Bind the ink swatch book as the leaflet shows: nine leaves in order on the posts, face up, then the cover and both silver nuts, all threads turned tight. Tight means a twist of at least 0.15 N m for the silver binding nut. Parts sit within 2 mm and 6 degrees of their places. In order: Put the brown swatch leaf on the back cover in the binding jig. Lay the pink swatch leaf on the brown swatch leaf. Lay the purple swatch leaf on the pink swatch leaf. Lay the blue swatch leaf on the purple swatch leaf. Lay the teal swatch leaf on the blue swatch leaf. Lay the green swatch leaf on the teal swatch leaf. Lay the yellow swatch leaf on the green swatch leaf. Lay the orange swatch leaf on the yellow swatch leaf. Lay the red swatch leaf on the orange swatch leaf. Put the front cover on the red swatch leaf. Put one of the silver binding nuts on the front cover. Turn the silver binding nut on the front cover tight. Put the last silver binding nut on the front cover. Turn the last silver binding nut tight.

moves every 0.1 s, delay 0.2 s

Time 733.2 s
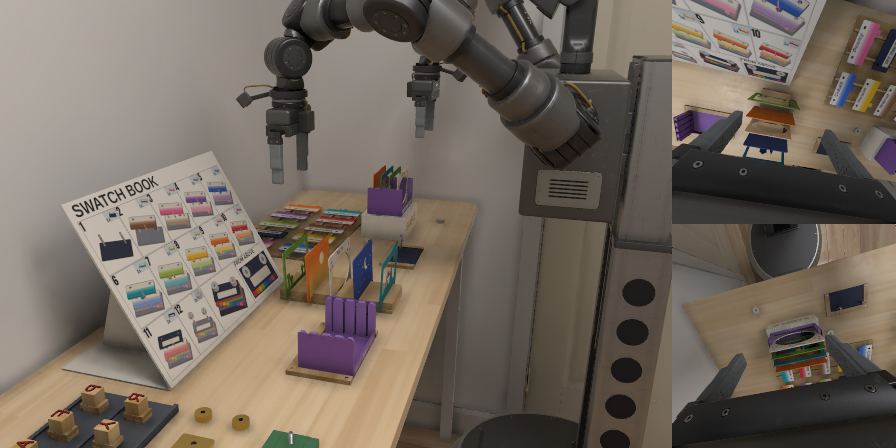C518 R555564626500600500468500405110e597466669 L478570537500600500532500595110e525491496

hold
R500498500 L500498500
R500494500e500494500 L500494500e500494500
R500489500e500488500 L500488500e500488500
R500483500e499482500 L500483500e500482500
R501478500e500479500 L501478500e500479500
R500473500e502476500 L501473500e501476500
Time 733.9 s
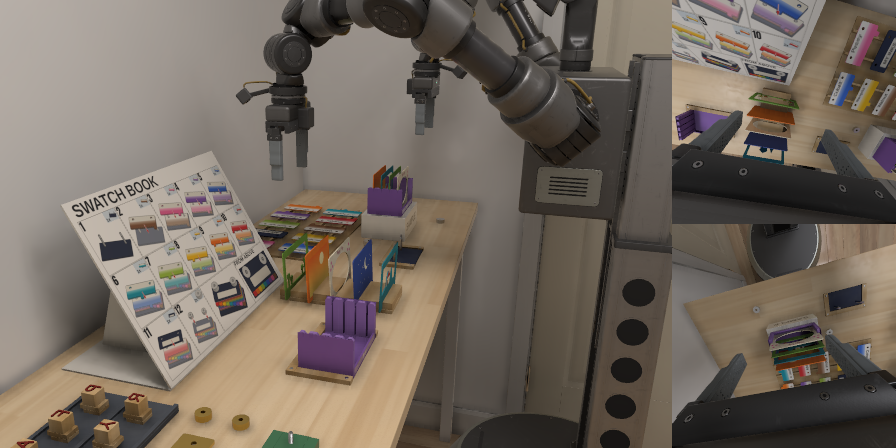C518 R554561626500600500468500405110e597464669 L478567537500600500532500595110e525489496

R500472500e503476500 L500472500e501475501
R501475500e501477500 L500475500e501477501
R501478500e500478500 L500478500e500478500
R500479500e500478500 L500479500e500478500
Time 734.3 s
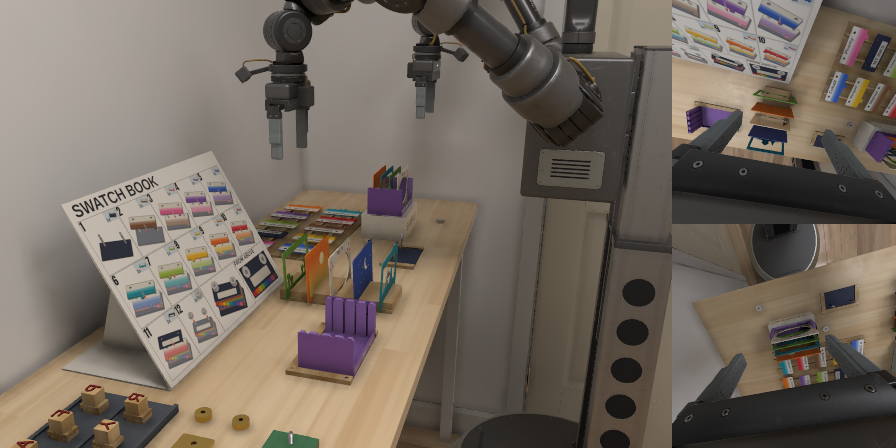C518 R554551626500600500468500405110e598454669 L478557537500600500532500595110e525479496

R500478500e500478500 L500479500e500478500
R500477500e500478500 L500477500e500478500
R500479500e499478500 L501478500e500479500
R500479500e500478500 L501478500e500478500
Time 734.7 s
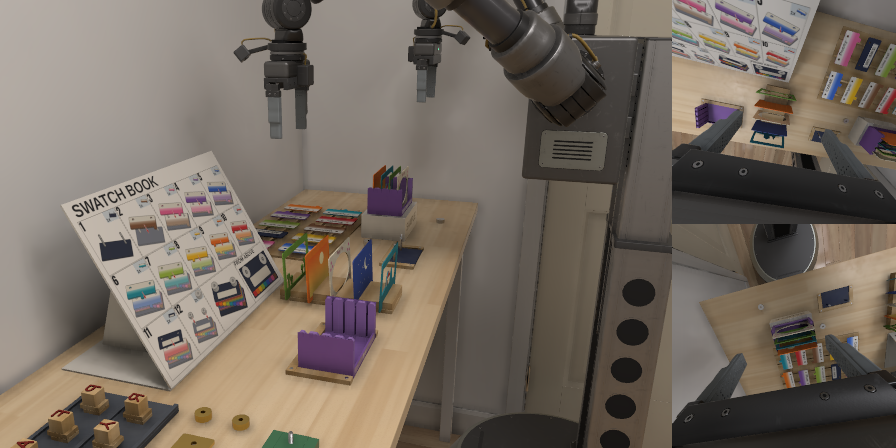C518 R554542626500600500468500405110e598445669 L478548537500600500532500595110e526470496

R500478500e500478500 L500478500e500478500
R500478500e500478500 L500478500e500478500
R500478500e500478500 L500479500e500478500
R501480501e499479500 L500480500e499479500
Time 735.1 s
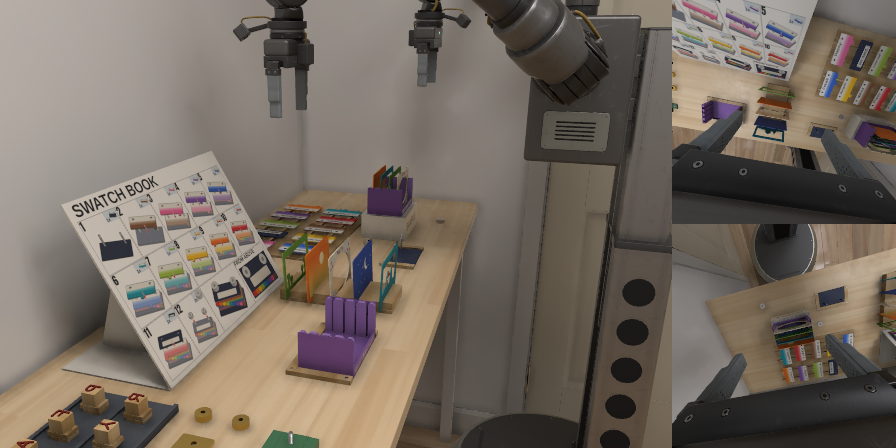C518 R554533626500600500468500405110e598436669 L478539537500600500532500595110e526461496

R500479501e500478500 L500478501e499479500
R500478500e500478500 L500477501e500478500
R500478500e500479500 L500479500e500478500
R501479500e499479500 L500479500e500479499
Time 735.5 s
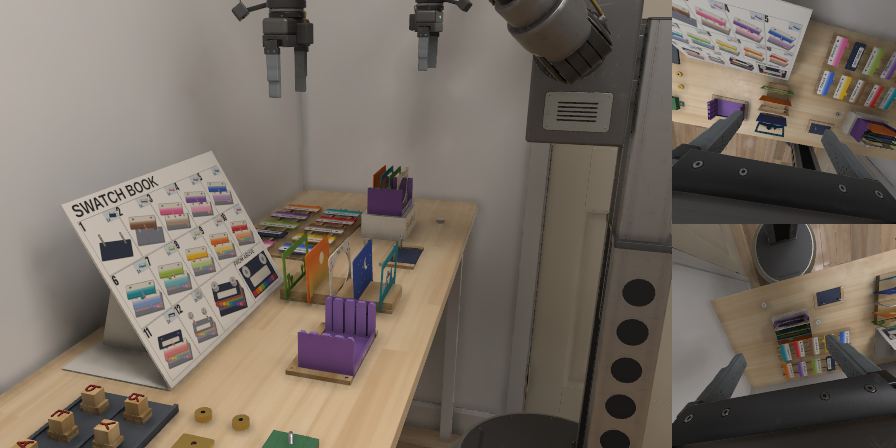C518 R554524626500600500468500405110e598427669 L478530537500600500532500595110e525452496

R501482500e497479500 L501482500e499480499
R500487500e496483500 L501487500e498483498
R500493500e497490500 L500493500
hold
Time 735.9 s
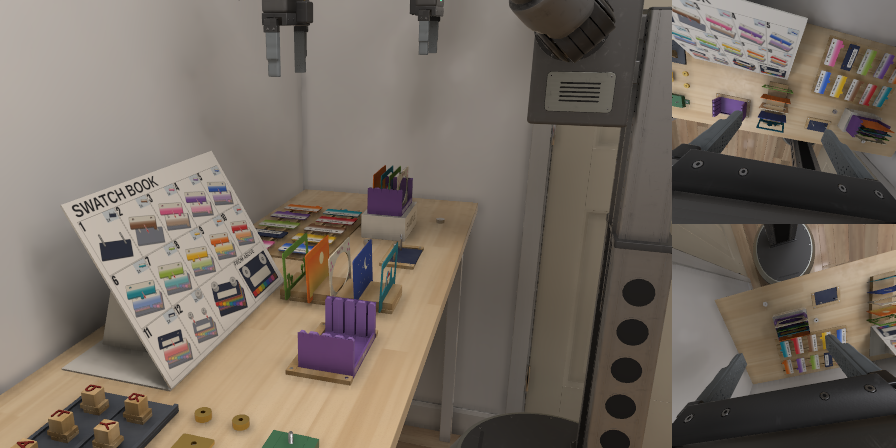C518 R555515626500600500468500405110e598418669 L478521537500600500532500595110e525444496

hold
hold
R500498500
hold
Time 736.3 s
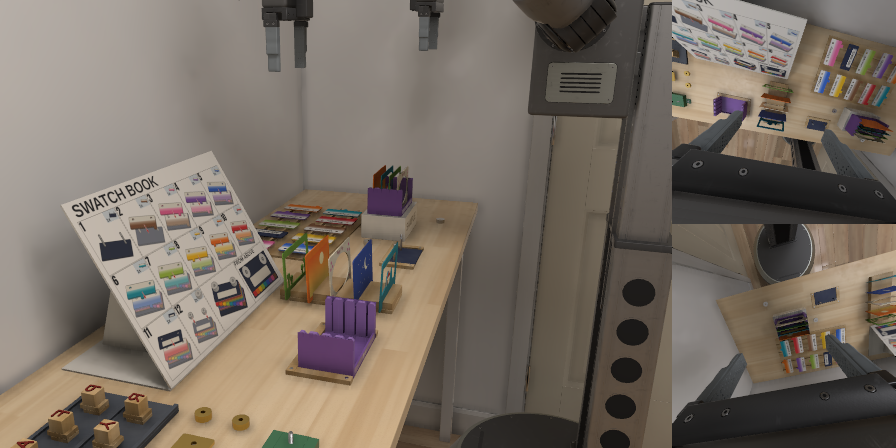C518 R555514626500600500468500405110e597416669 L478520537500600500532500595110e525441496

hold
R500500500 B501500506
B501500516
B502500529
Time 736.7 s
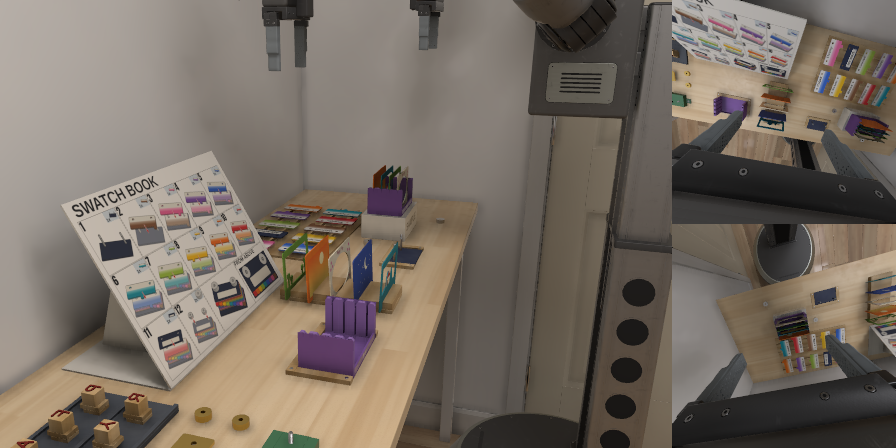C518 R555514626500600500468500405110e597416669 L478520537500600500532500595110e525441496

L500500497 B504500541
R500499497 B505500552
L500500496 B505500561
R499500498 B506500568
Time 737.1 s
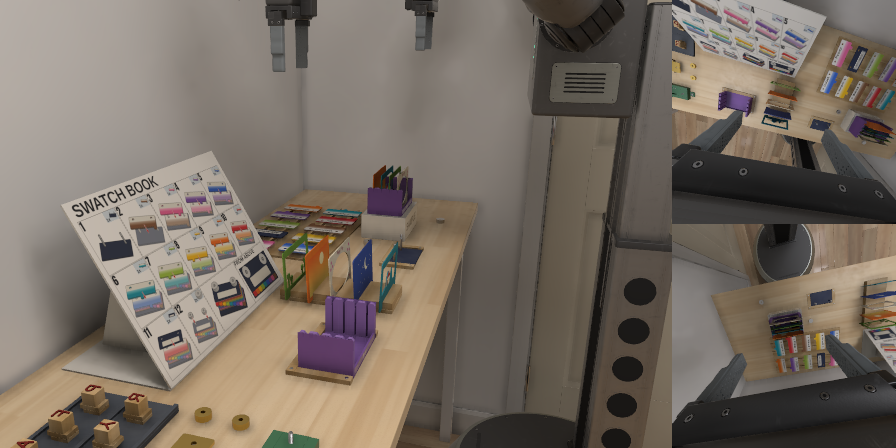C518 R550514621500600500475500403110e590416667 L481519526500600500525500597110e530441489

B507500574
B507501578
B507501581
B508501583
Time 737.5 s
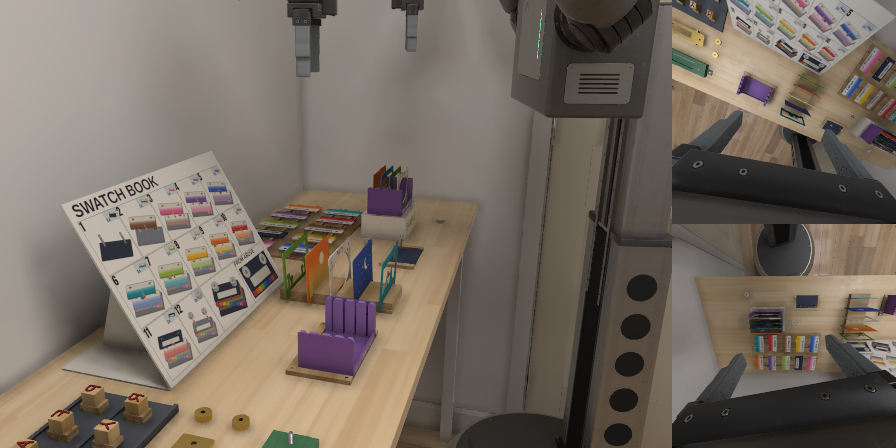C518 R540514604500600500494500400110e570416656 L490520497500600500506500600110e547441470

L501500499 B507501581
B507501577
B506501571
B506500565
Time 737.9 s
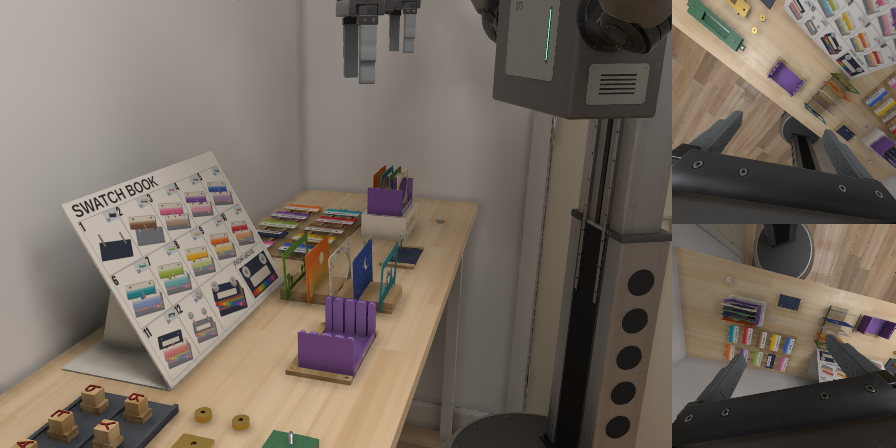C518 R533514581500600500518500402110e550416639 L510520465500600500482500598110e571441452

L500499502 B505500558
B505500548
L499499501 B503500537
B502500525
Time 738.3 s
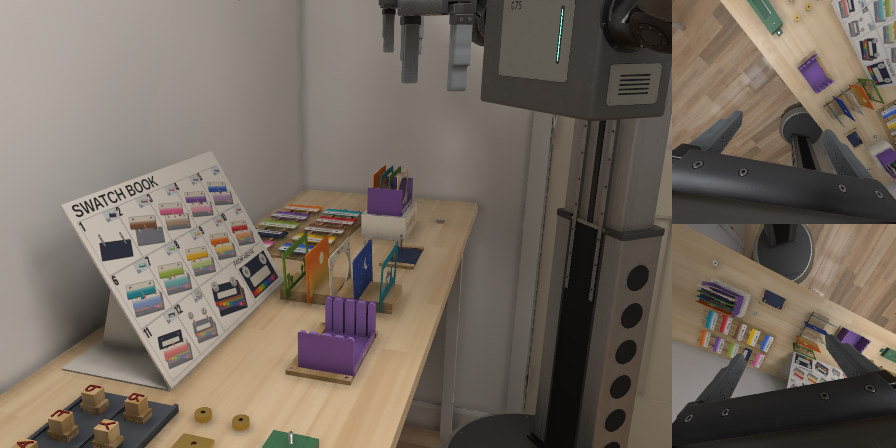C518 R532514561500600500536500407110e537416622 L531520443500600500464500593110e593441442

R500499502 L499499502 B501500513
R500499503 L499499503
hold
hold
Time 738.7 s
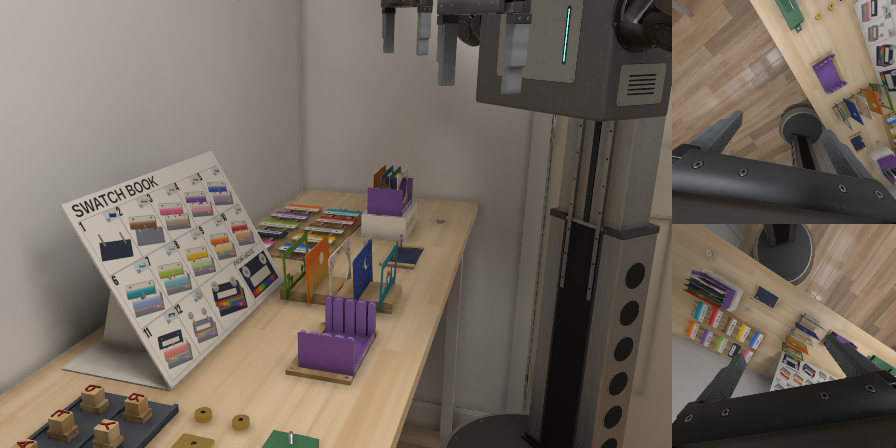C518 R533514553500600500544500410110e533416614 L541520435500600500456500590110e603441440

hold
hold
hold
hold
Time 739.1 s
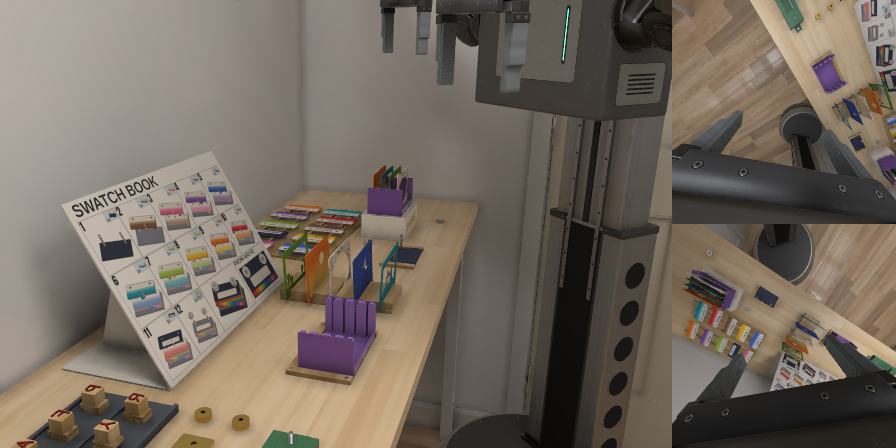C518 R532514554500600500544500410110e533416614 L541519436500600500457500590110e603441440

R500500501
hold
hold
R497509507500504500500
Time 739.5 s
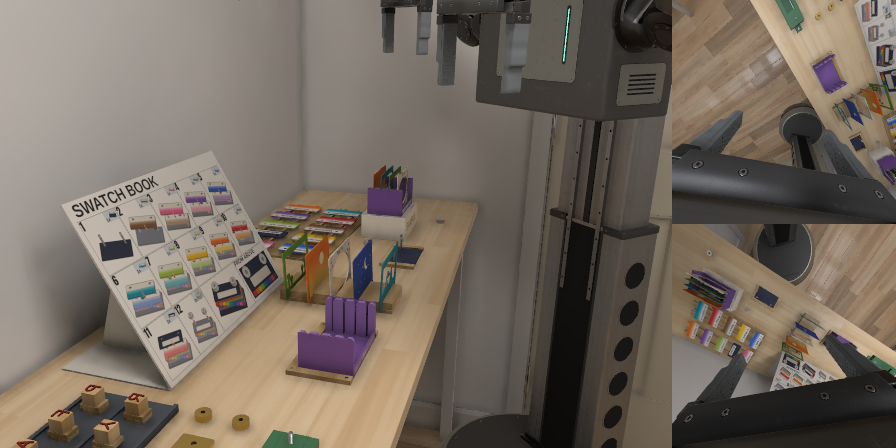C518 R532513553500600500544500410110e533416614 L541520436500600500457500590110e603441440

R494518514500509500500
R489528522500514500500
R486533526500517500500
R485536528500519500500e472521512
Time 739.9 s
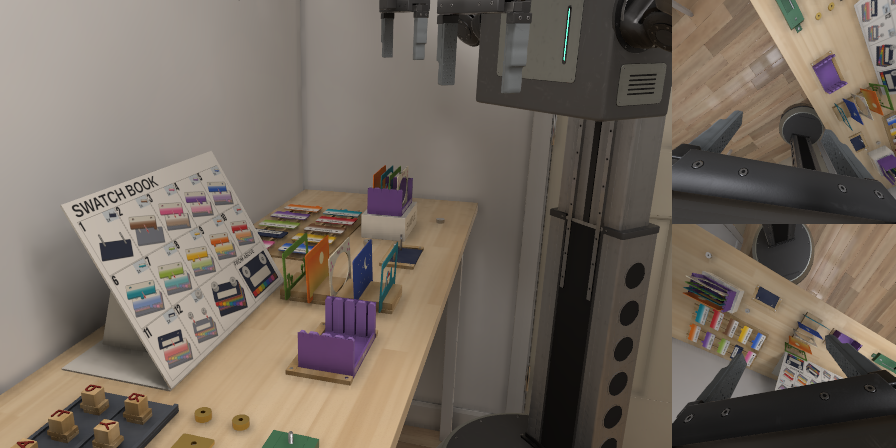C518 R531517556500600500538500408110e530417615 L541520436500600500457500590110e603441440

R485535527500519500500e468526514
R485534526500519500500
R485533525500519500500e471529515
R485532524500519500500e472532516
